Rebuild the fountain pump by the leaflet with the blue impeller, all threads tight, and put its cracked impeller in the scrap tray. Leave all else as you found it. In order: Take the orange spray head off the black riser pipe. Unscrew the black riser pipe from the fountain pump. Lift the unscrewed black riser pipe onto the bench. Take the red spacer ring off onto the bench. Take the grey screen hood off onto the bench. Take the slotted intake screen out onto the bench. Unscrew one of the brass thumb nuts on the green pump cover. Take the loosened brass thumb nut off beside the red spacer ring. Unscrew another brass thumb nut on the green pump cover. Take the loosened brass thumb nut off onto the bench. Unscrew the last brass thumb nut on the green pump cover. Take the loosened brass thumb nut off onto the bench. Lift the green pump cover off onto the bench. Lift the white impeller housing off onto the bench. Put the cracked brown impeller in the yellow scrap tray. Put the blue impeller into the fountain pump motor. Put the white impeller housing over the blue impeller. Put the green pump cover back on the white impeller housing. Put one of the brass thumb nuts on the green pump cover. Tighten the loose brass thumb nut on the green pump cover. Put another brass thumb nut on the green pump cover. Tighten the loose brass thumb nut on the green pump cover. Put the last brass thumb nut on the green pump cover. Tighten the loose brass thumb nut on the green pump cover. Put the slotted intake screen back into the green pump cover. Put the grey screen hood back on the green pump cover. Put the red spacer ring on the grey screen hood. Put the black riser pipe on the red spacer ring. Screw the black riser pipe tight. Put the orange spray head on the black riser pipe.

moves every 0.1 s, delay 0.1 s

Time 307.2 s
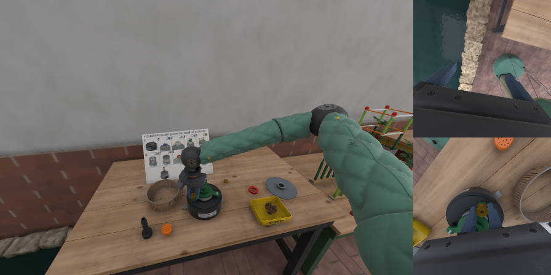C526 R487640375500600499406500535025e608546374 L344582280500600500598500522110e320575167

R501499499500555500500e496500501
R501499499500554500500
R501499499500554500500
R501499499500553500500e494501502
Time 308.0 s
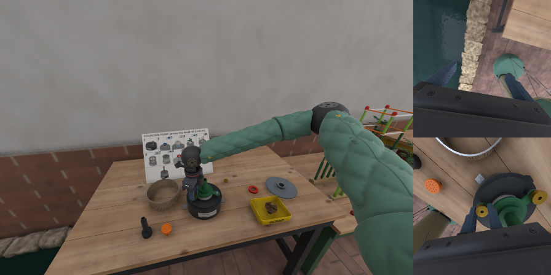C526 R487639375499600500543500590025e608544374 L344581280500600500598500522110e320575167

R501499500500554500500e496500502
R501499500500554500500
R501499500500556500500
R501499499500554500500e496501502
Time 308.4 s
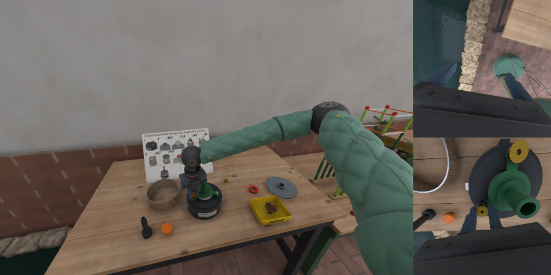C526 R487639375500600500595500530025e608544374 L344581280500600500598500522110e320575167

R501499499500556500500
R501499499500556500500e494501502
R501499499500556500500
R501498500500552500500e497499501
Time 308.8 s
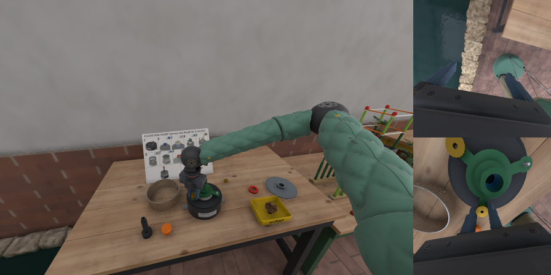C526 R487639375500600500591500459025e607544374 L344582280500600500598500522110e320575167

R501498500500534501500
hold
R501498499500502500500
hold
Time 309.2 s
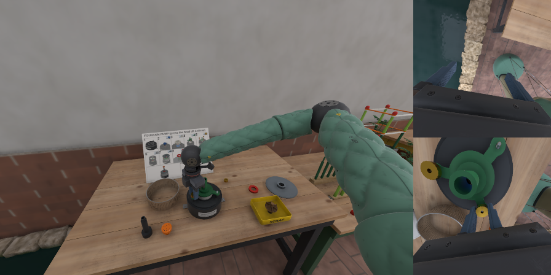C526 R487638375500600500561500421024e607543374 L344581280500600500598500522110e319575167

R501498499500501500516
hold
R501498499500500500500
hold
R501497500
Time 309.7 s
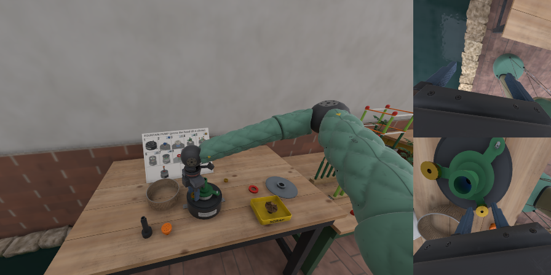C526 R487638375500600500561500421040e607543374 L344581280500600500598500522110e320575167

R501487500
R501474500500499500500
R502460500500494500500
R504453502500487500500e506479494
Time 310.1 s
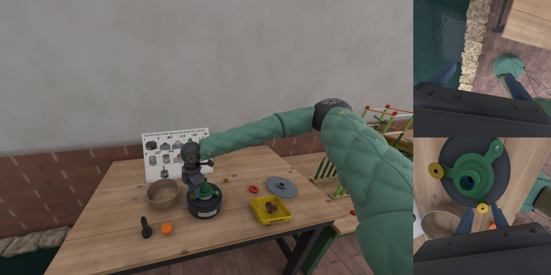C526 R487633375500600500561500421040e608540373 L344581280500600500598500522110e320575167

R512457511500475500500e512483492
R520467521500464500500e519493491
R527483528500459500500e523503491
R531496533500458500500
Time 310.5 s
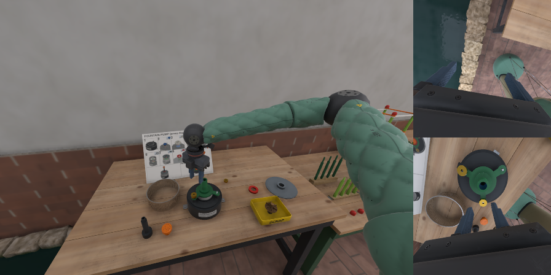C526 R492616381500600500585500448040e615534369 L344582280500600500598500522110e320575167

R532506535500457500500
R532512534500456500500
R530517532500456500500e513516496
R530520532501455500500e512516496
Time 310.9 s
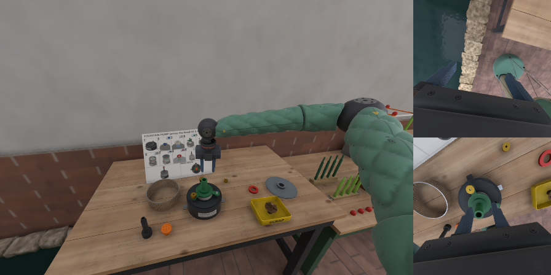C526 R505618395500600500599500510040e626540365 L344582280500600500598500522110e319575167

R529523531501455500500e511519497
R528525530500456500500e509519498
R527529529500456500500e506518499
R527531528501456500500e503517500
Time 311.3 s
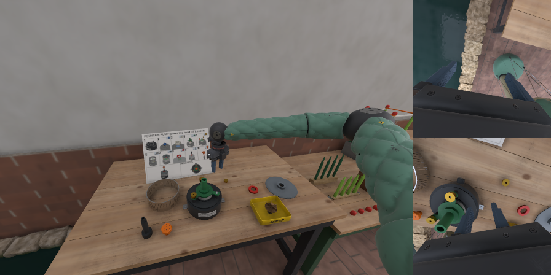C526 R517628410500600499571501571040e632547362 L344582280500600500598500522110e319576167

R524533525501456500500e502519501
R521534523501457501500e500519502
R518535518500466501500
R515535513500476500500
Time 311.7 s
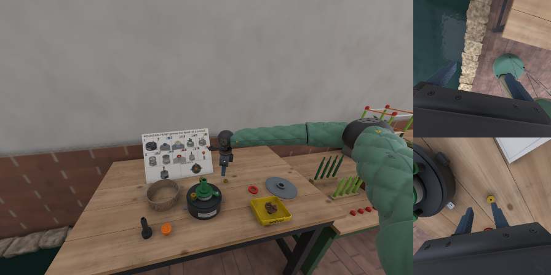C526 R527644421500600500512500599040e634555362 L344582280500600500598500522110e319576166

R509526508501487500500
R503515503501496500500
R501506500
R501502498500500500500
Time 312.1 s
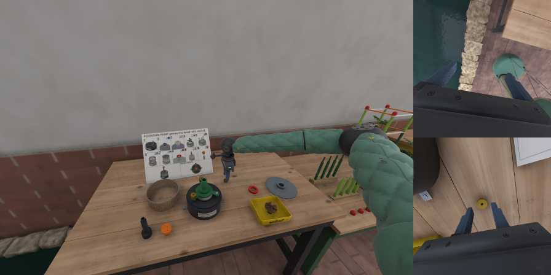C526 R531656426500600500488500599040e634561362 L344582280500600500598500522110e319576166

hold
hold
hold
R500507499
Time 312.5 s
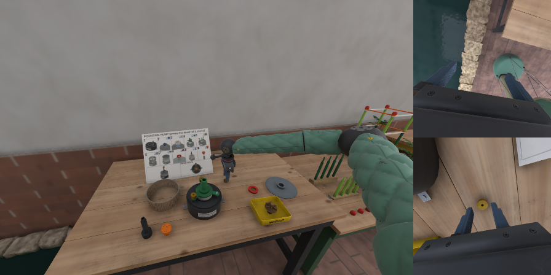C526 R531656426500600499488501599040e634561362 L344582280500600500598500522110e319576166

R500515499
R501516499
R501511500
R501506499
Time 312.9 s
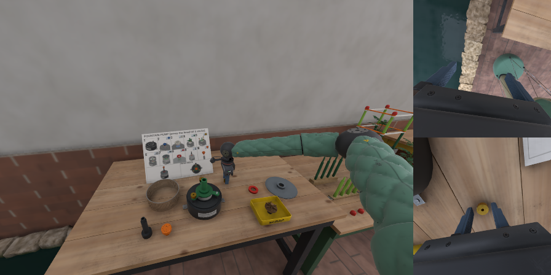C526 R531662425500600499488501599040e633564363 L344582280500600500598500522110e319576166

R501502499
hold
hold
R501499500500500500460
hold
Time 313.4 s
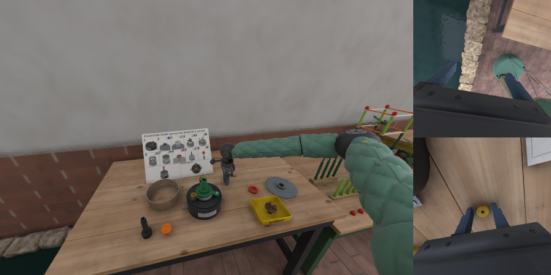C526 R531664425500600499488501599040e632565363 L344582280500600500598500522110e319576166

hold
R501498499
R501496498500499500500
R500486496500496500500e498493501 Le498497504
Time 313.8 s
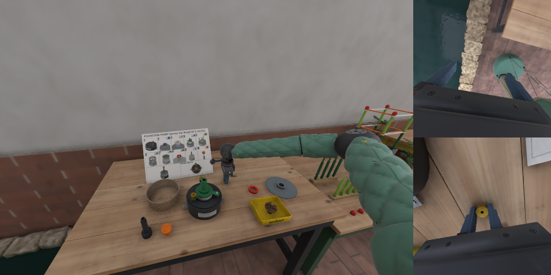C526 R531664425500600499488501599025e632565363 L344582280500600500598500522110e319576166

R499475493500491500500e500489500
R496470486500476500500e501488499
R493470480500461501500e502487498
R492472476500453500500
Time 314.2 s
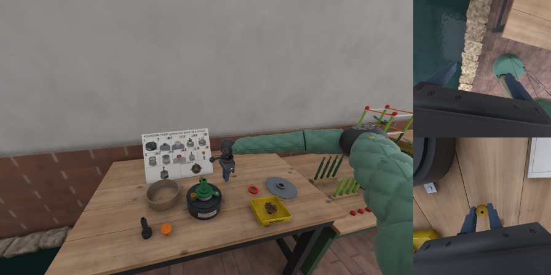C526 R529653421500600500462500592025e634560362 L344582280500600500598500522110e319575166

R491474476500452500500
R491477475499452500500
R492478474499452500500e499490500
R491479473500452500500e499488500
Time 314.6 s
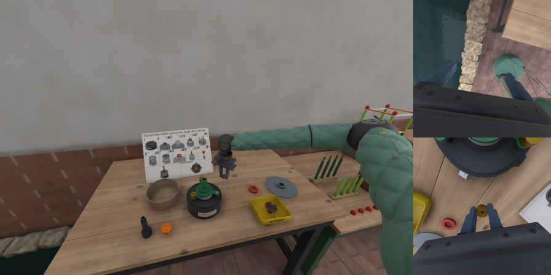C526 R525642411500600500410500543025e636555360 L344581280500600500598500522110e319575167

R490479472500451500500e497490501
R491482472499453500500
R490481472499452500500
R490483471500451500500e496494502
